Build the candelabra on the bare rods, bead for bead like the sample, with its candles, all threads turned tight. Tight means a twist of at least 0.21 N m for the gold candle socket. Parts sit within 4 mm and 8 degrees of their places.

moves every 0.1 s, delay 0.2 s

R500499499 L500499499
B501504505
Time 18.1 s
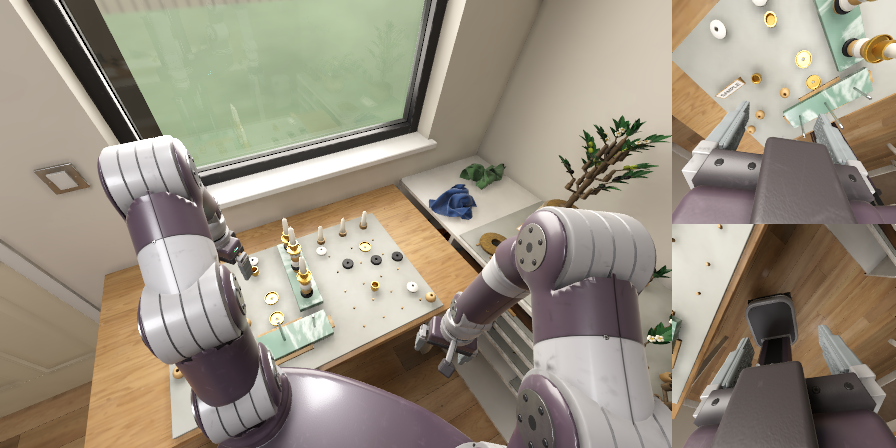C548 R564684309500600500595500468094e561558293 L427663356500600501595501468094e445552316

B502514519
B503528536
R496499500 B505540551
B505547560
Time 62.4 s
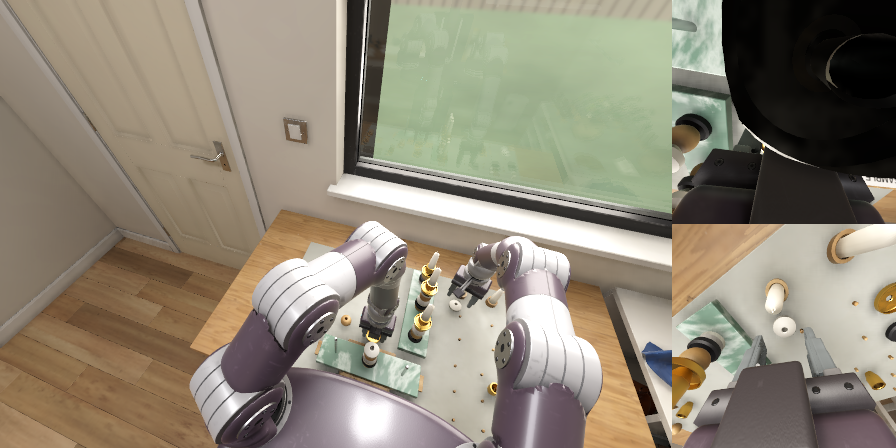C548 R601710358500600500578500437056e582602314 L529717332500600500405500532046e514593319

L498445488499486501500
L496448480499485501500
L494454472499485501500
L493469461499484501500
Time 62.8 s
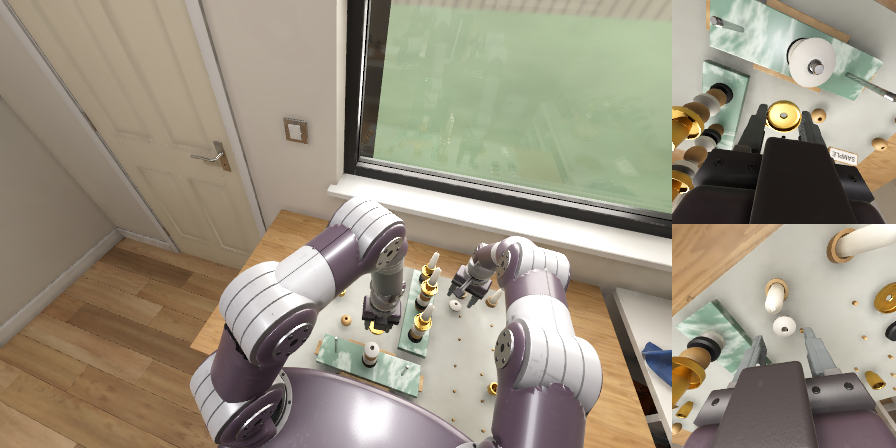C548 R601710359500600500578500437056e582602314 L529694330501600501401501513046e508572312

L491483453499484501500
L492495459500488500500
L494501471499493500500
L496503483499496500500
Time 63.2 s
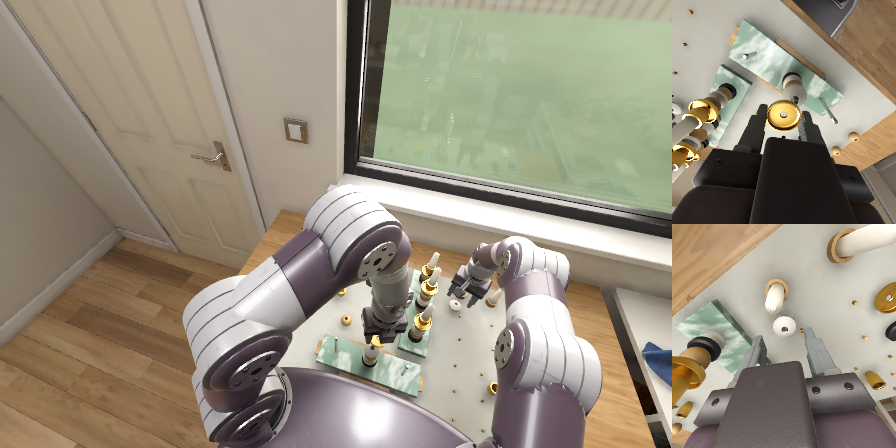C548 R601710359500600500578500437056e583602315 L526680314500600501401500489046e503558298

L498502491
L498500495500499500500
hold
L499500499
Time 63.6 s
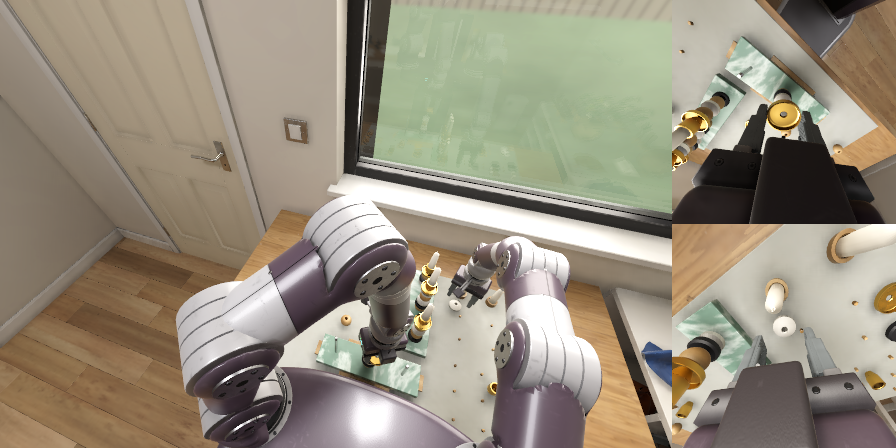C548 R601710359500600500578500437056e582602315 L525680306500600500402501482046e503558294

hold
hold
hold
L499499499
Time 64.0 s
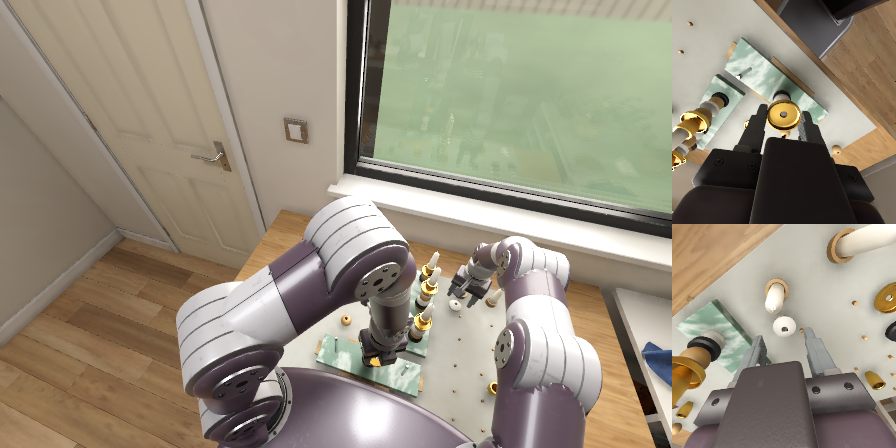C548 R601710359500600500578500437056e582602315 L525681305500600500402500481046e503558294

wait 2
R499509498 L497499510
R499519497 L495499519
R499523499 L496501517
R499523499 L498504510500500500500
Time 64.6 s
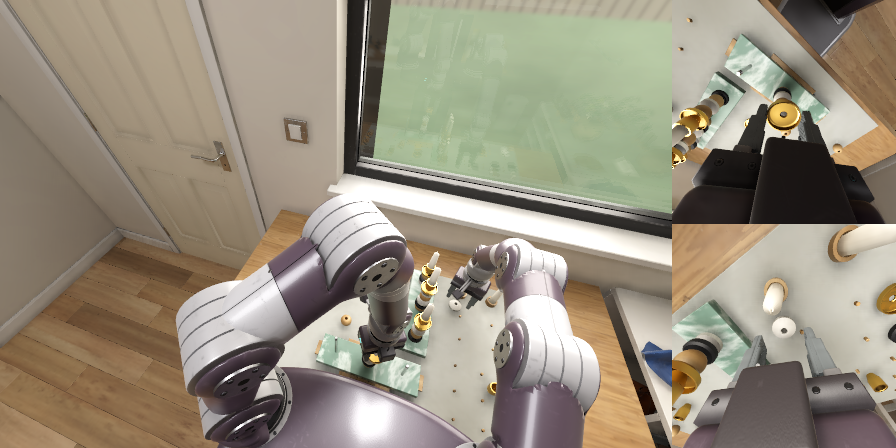C548 R601713359500600500578500437056e583603315 L524680308500600500402500482046e503558295

R499517499 L499507504
R499510499501500500460 L499508500
R499505499501500500460 L499509499
R500501499500500500460 L499510499
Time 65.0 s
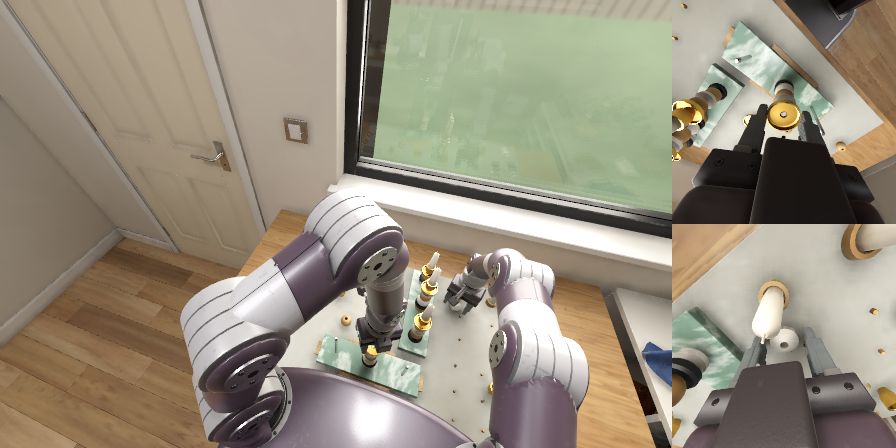C548 R601722358500600500578500437056e583612315 L524683312500600500402500482046e503560299

R500500499500500500490 L499506499
R500500499500500500490
R499500499500500500490
hold
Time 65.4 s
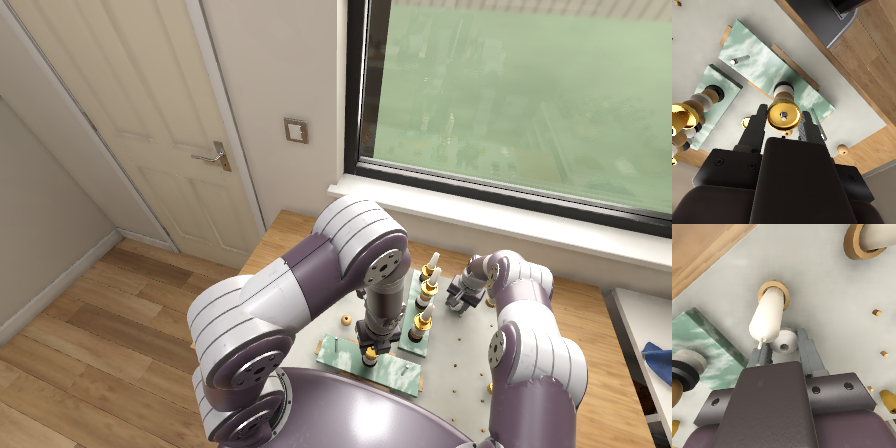C548 R601723358500600500578500437038e583613316 L524686312500600500402500482046e505563301

hold
hold
hold
L500500499500500500517
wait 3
R498494496 L499493501500498500500
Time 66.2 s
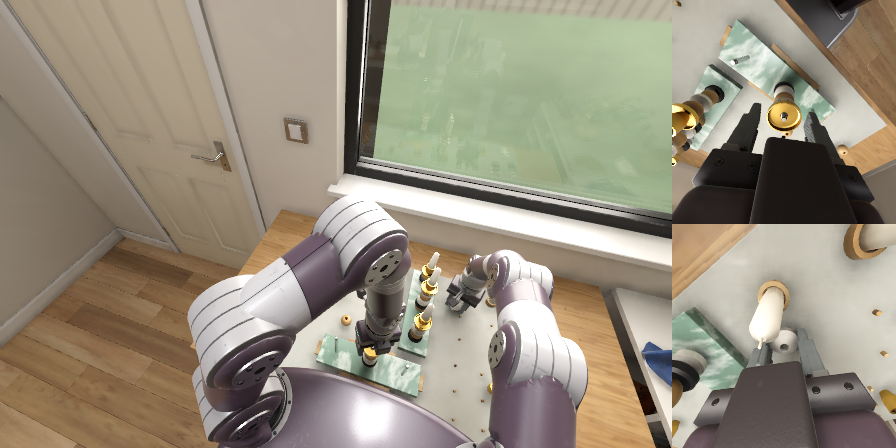C548 R601723358500600500578500437038e583613316 L524686312500600500402500482063e505563301

R497483491500499500500 L500484503500495500500
R492476480500498500500 L502478512500491500500
R484478463500497500500 L505479526500487500500
R479481454499496500500 L509485538500483500500
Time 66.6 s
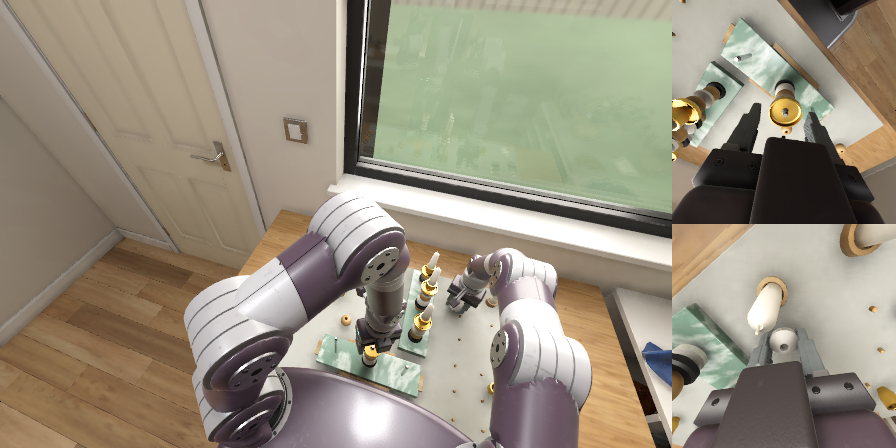C548 R600720356500600500578501438038e583609315 L524683313500600500402500478063e503560299

R477483452499496500500 L510494545500482500500
R474484452499496500500 L511502548501482500500
R471483453499496500500 L511509549501482501500
R468482455499496501500 L510514548501482501500
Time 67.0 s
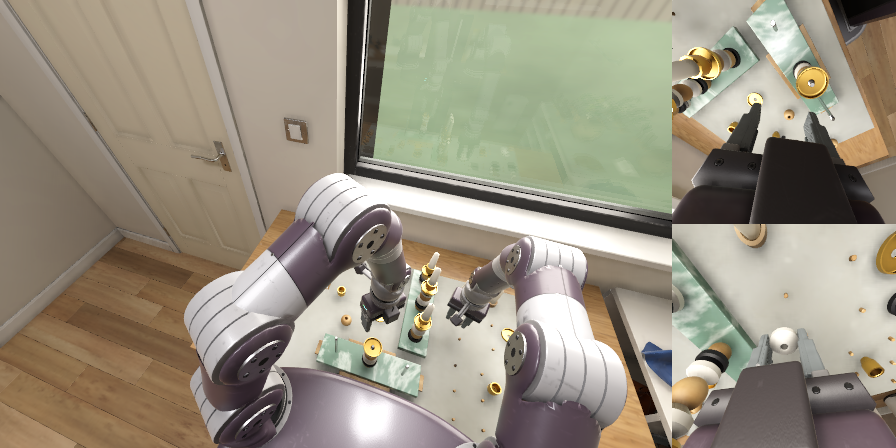C548 R593712339500600501581500442038e581591310 L528677329500600499410500456063e501559306

R466482457499495501500 L510518547501482500500
R462482462499495500500 L510522545501482499483
R458481468499496500500e469479486 L510525544502482499500e504519516
R454480477499496500500e481489491 L509528543502482500500e507541526
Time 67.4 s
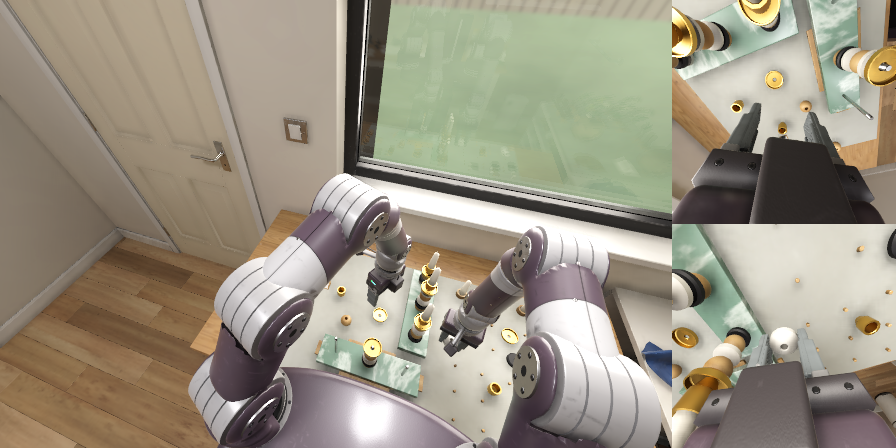C548 R579704320500600501585500447038e574579304 L532682350499600499426499433063e504570319

R451481487499496500500 L509531541500482500500
R454485495499496500500 L509533539501482500500
R465491500499496500500 L508533536502482500500
R478494503 L507529530502484499500
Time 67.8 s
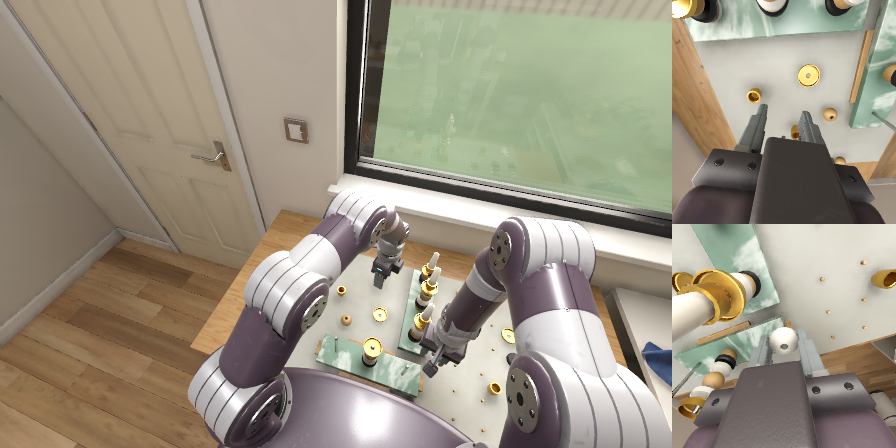C548 R560696310500600501588500453038e559569301 L537694369500600499447499415046e507587331

R488496502 L506522520501488499500
R494498501 L503513510501492500500
R497499500500499500500 L501506503
Re501504481
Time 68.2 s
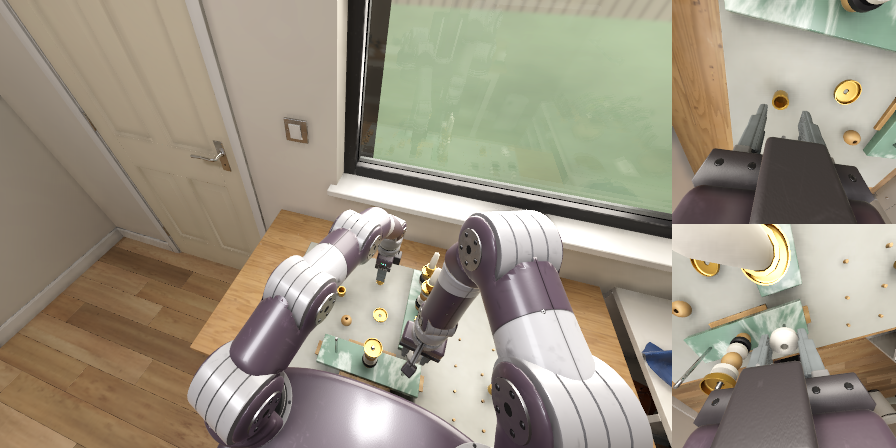C548 R550694309500600500590500456038e550567301 L540706381500600499467499405046e508606337

R499499500500500500500
Re502503481 L500499499
R500499499
Re502503480
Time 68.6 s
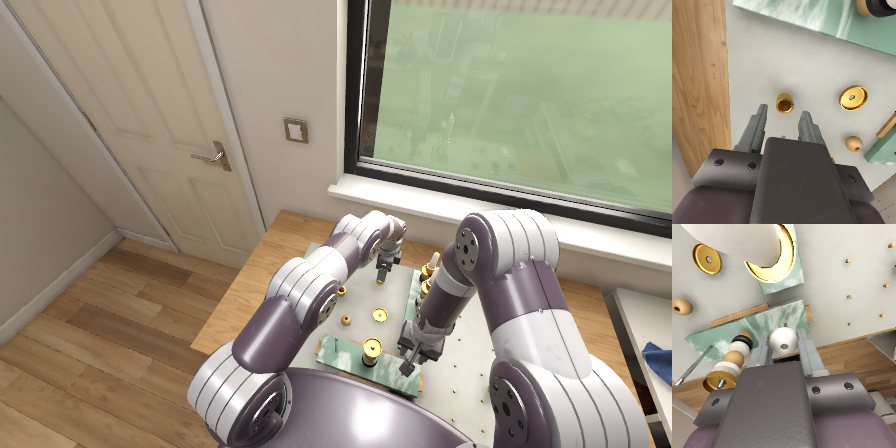C548 R549694310500600500590500456038e549567301 L540708383500600500470500404046e508609337

Re502504481
Re502504481
Re502504481
Re502504481
Re502504481
Re502504481
R500500499
Re502504481
Re502504480
Re502503480
Re502503480
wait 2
R496499490 L500500499500495500500
R492500483 L499502499500490500500
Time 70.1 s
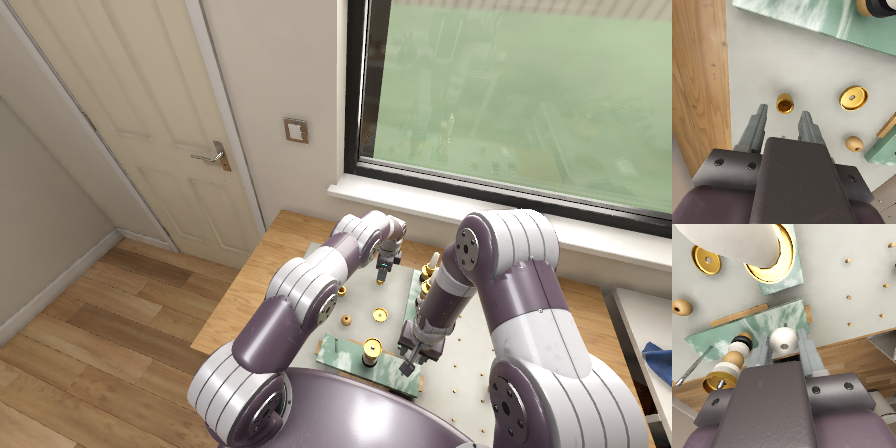C548 R549694310500600500590500456038e549567301 L540708383500600500470500404046e508609337

R493502485 L499504498500486500500
R495504491 L499505498500483500500
R498507496 L500507499501482500500
R499510499 L500509499501483500500
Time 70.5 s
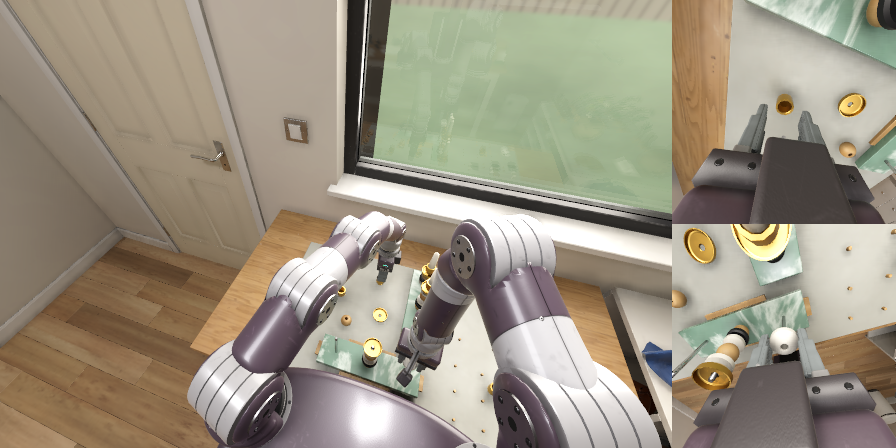C548 R547695305500600500590500456038e547567299 L540709383500600500483500401046e508610337

R500519499 L499516498500487500500
R500529499 L499521499500491499500
R500535500 L499519499
R500535500 L500514499500499500460
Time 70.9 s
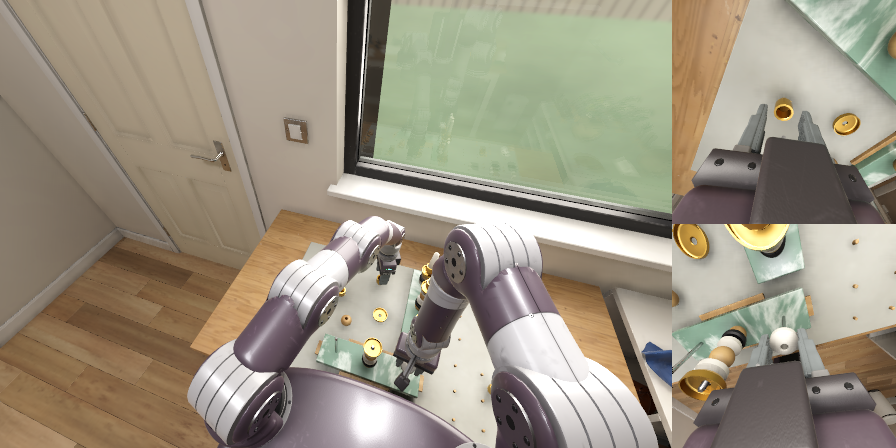C548 R546700304500600500590500456038e546573301 L540714382500600500508500400046e508614338

R500528499 L500508499500500500460
R499518499 L500501499501500500460
R499508499
R500501499
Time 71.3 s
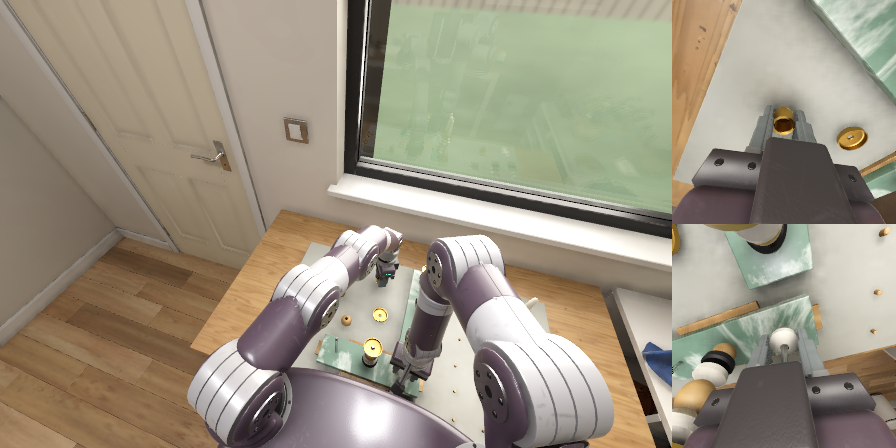C548 R546715304500600500590500456038e546588307 L540721382500600500512500401029e508621337

hold
hold
hold
R500499499500500500516
hold
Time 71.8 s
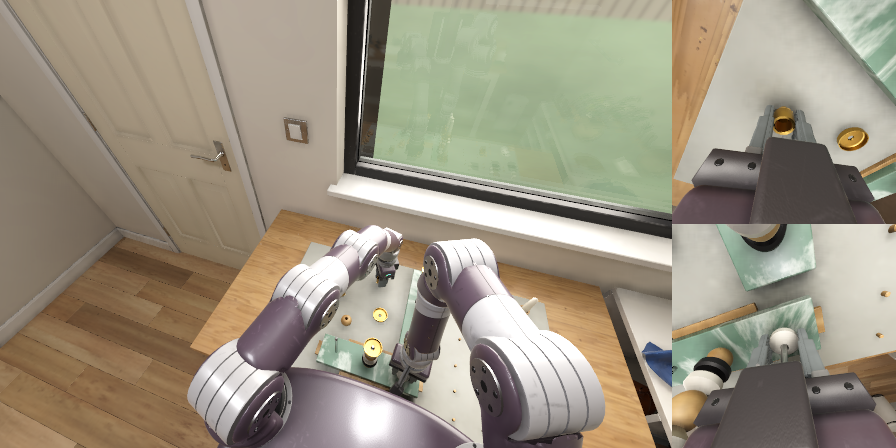C548 R546717304500600500590500456038e546590308 L540721382500600500512500401029e508620337

hold
R499500500
R499492500 L499493498500499500500
R500479499 L498482497500497500500
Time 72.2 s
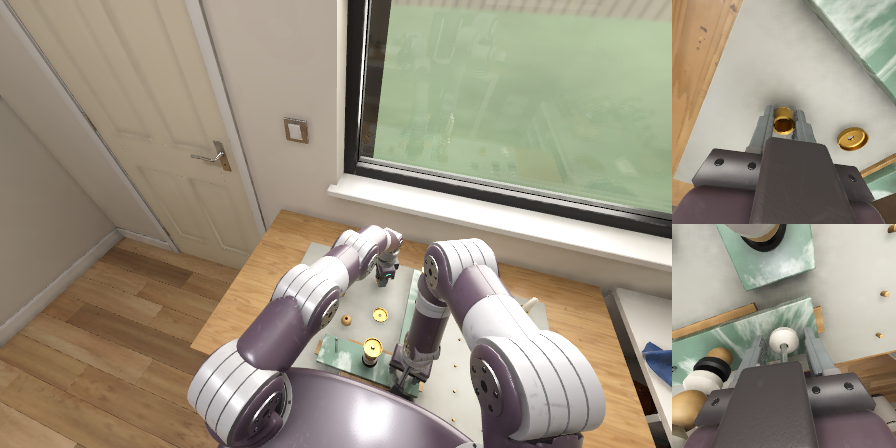C548 R546717304500600500590500456054e546590308 L540721382500600500512500401029e508620337

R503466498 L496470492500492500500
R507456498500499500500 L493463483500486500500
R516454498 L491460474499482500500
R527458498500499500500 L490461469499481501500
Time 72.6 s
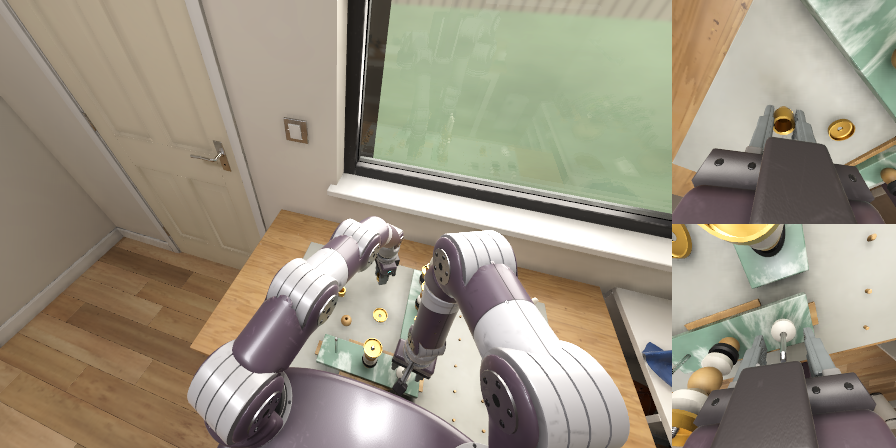C548 R547707304500600500590500457054e546582305 L539712380501600501521501402029e508611337

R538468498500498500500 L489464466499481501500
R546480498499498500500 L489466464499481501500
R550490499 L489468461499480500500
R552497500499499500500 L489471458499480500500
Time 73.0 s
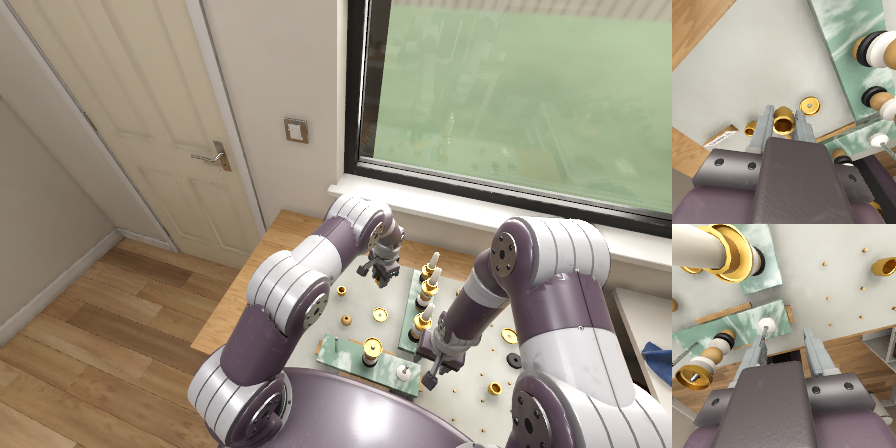C548 R561691304500600501591501459054e558564296 L535696367501600501548501412029e507589331

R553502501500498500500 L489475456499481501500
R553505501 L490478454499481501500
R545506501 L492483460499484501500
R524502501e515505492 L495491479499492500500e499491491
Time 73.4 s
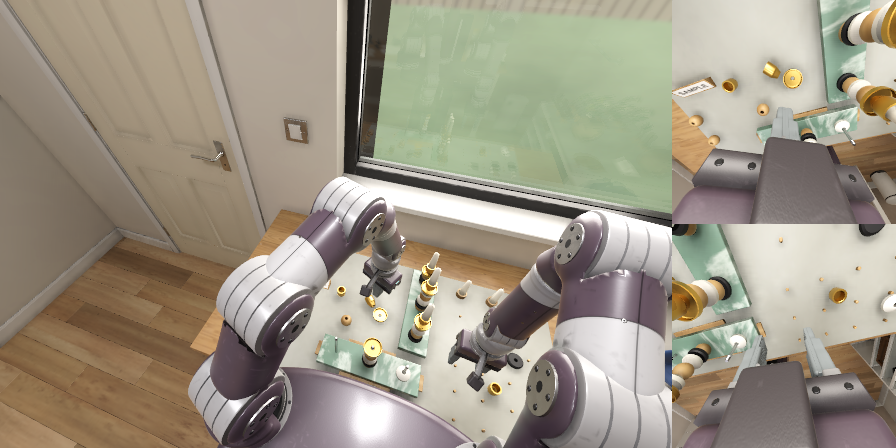C548 R583691303500600500592500461054e577564295 L530684349501600501571500430000e503571320

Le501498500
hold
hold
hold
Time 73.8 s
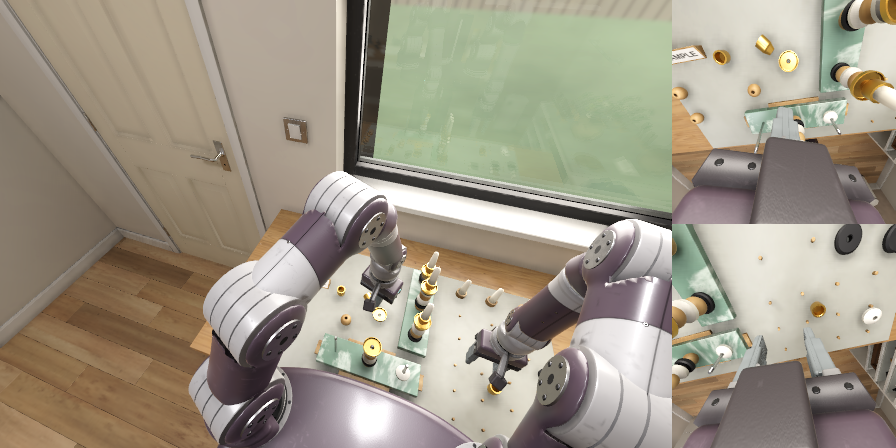C548 R592692304500600500592500461054e585566293 L528680341501600501579500438000e502565314

L499500500500499500540
L499506505500492500540
R499499500 L499514511500483500531
L499523519500474500500
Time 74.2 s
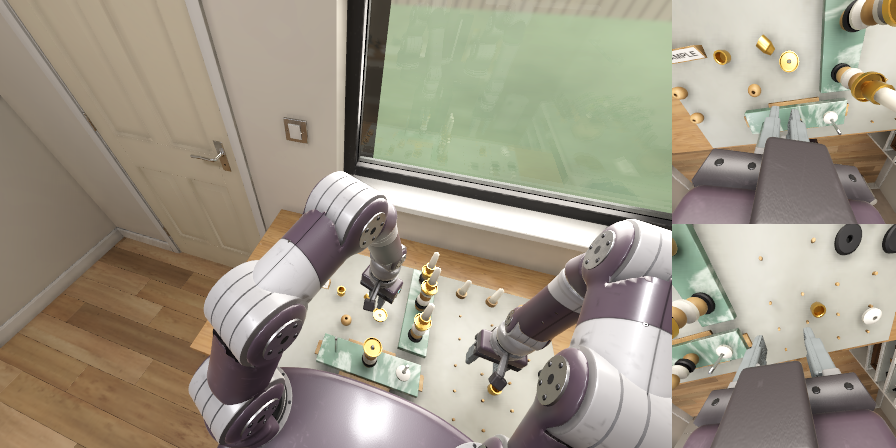C548 R592692304500600500592500461054e585566293 L528681342501600500580500440030e502565314

L498530526500468500500
L499533529501466500500
L499534530501465500500
L499533529501466500500
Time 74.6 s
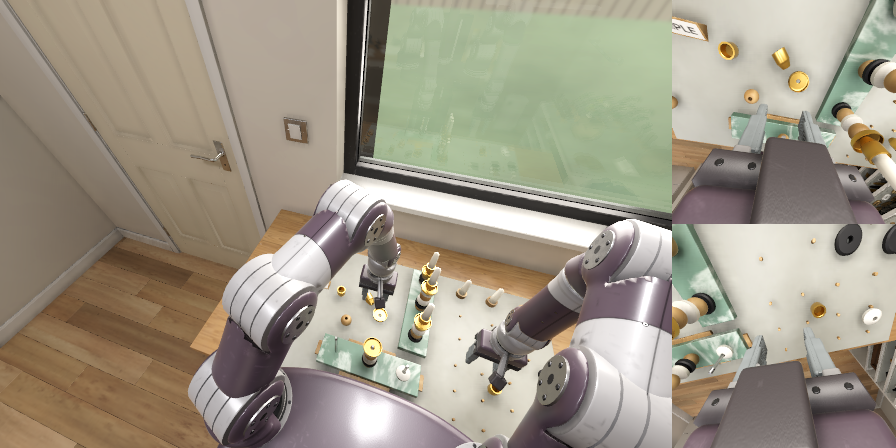C548 R592692304500600500592500461054e585566293 L528693351500600499597500477046e504574322

L498531527501467500500
L499523521501473500500
R499499499 L499515513501481500500
L500507507501490499500
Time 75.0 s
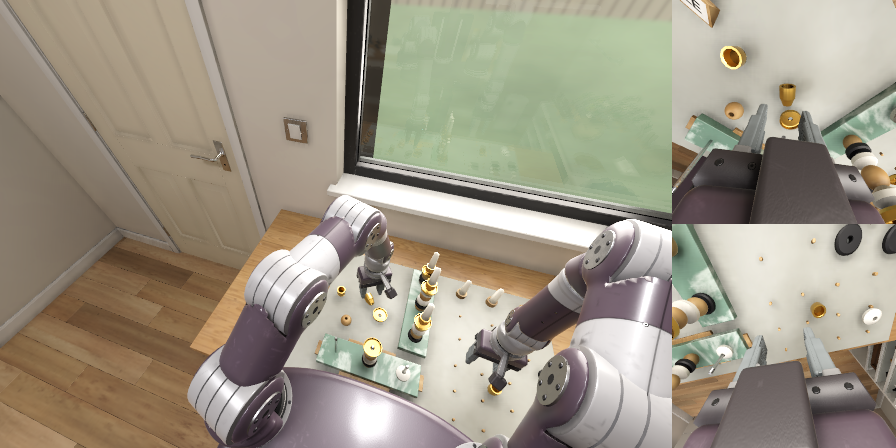C548 R592692304500600500592500461054e585566293 L528707363499600499596501527046e505590331

hold
hold
hold
L499499499
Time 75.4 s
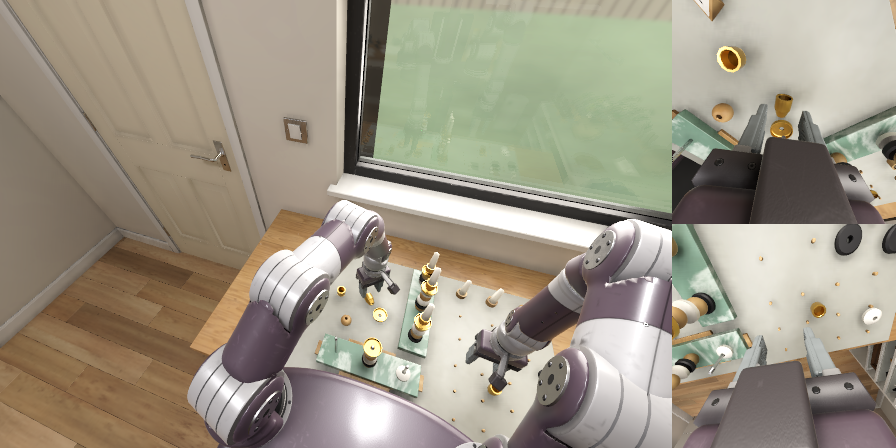C548 R592692304500600500592500461054e585565293 L528710366500600499592500539046e505595334

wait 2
L499510499
L498521499
L498525500
L499523500501499500500
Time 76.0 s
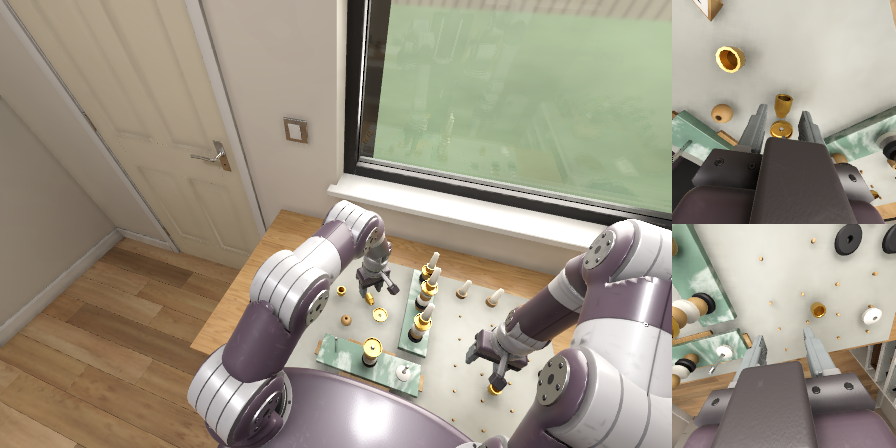C548 R592692304500600500592500461054e585565293 L528712366500600500592500539046e505597334

L500518499
L500512499
L499505499
hold
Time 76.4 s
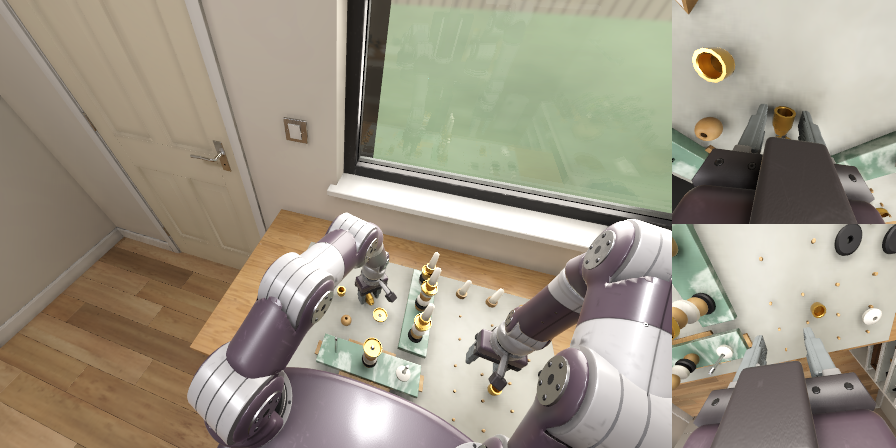C548 R592692304500600500592500461054e585565293 L528722366500600500592500540046e506606335

hold
L499499500500500500460
L499499500500500500460
L499499499500500500460
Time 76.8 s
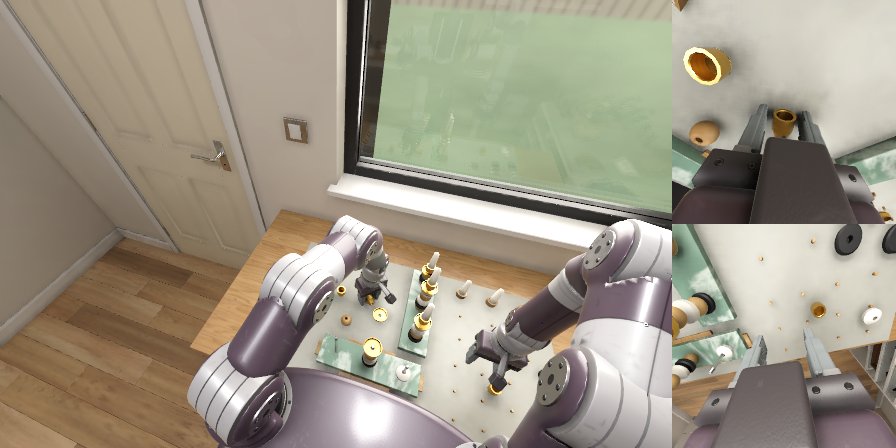C548 R592692304500600500592500461054e585565293 L528723366500600500592500540046e506607335

L499499499500500500490
L499497499500500500490
L500488499500499500490
L500480500500497500500
L499483499500491500500
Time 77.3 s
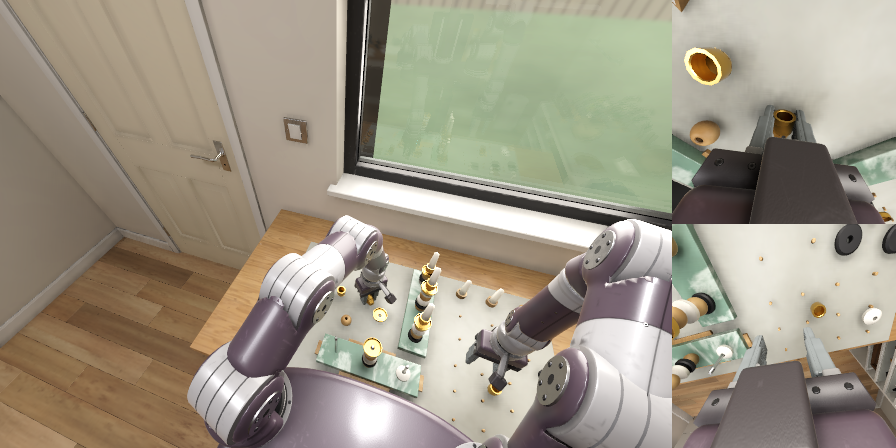C548 R592692304500600500592500461054e585565293 L528723366500600500592500540029e506607335

L499490499500485500500
L499494499500482500500
L499494499500482500500
L499495499500482500500
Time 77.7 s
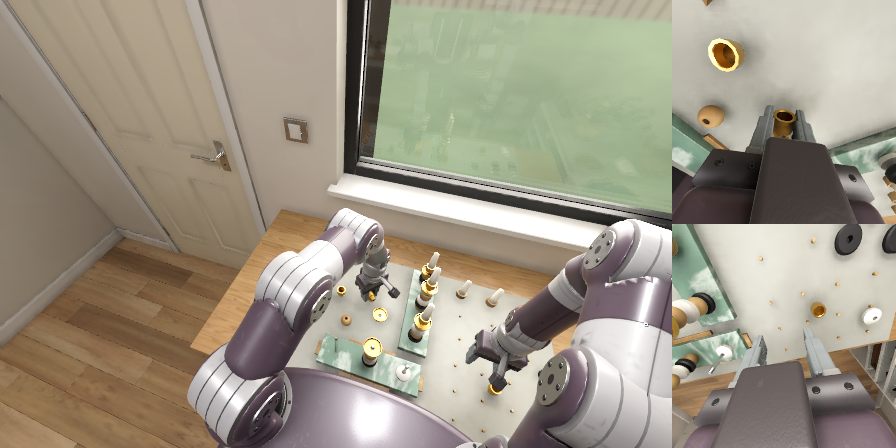C548 R592692304500600500592500461054e585565293 L528717366500600500586500552029e506601335

L499497498500482500500
L499499498500485500500
L500500498500490500500
L500500499500495500500
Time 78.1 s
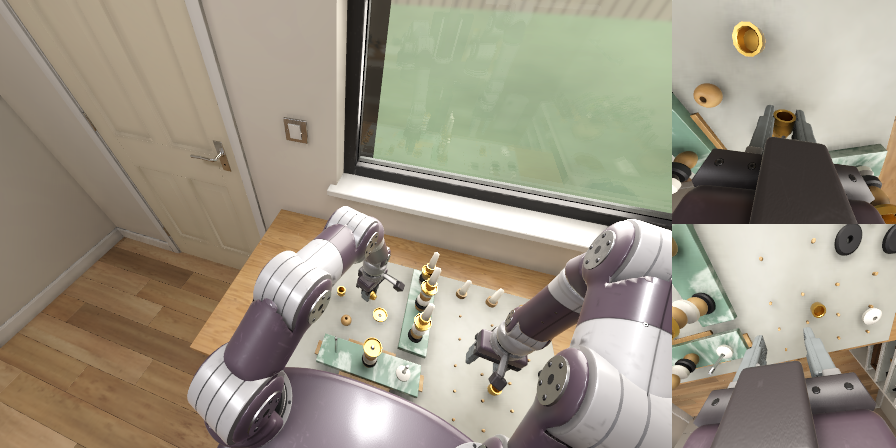C548 R592692304500600500592500461054e585565293 L528715365500600500568500573029e506600334

L499499499
hold
hold
hold
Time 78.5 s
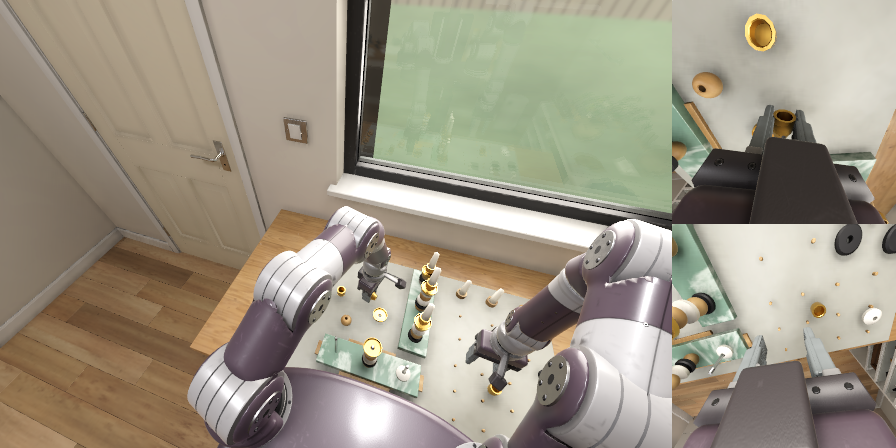C548 R592692304500600500592500461054e585565293 L528715365500600500561500580029e506600334

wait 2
L499507500
L499514500
L499515500
L499512499
L499508499
